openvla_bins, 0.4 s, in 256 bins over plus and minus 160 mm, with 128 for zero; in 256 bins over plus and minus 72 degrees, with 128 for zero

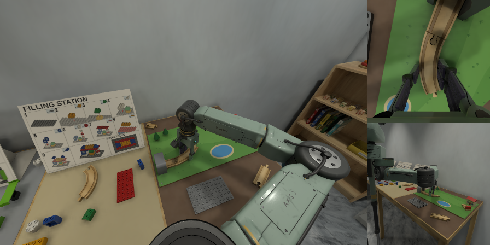R 16 148 635, 0 76 65, -69 -48 55, 40. Base. Camera 555, 0 -76 -65

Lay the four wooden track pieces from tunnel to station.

128 128 128 128 128 128 117 128 128 128
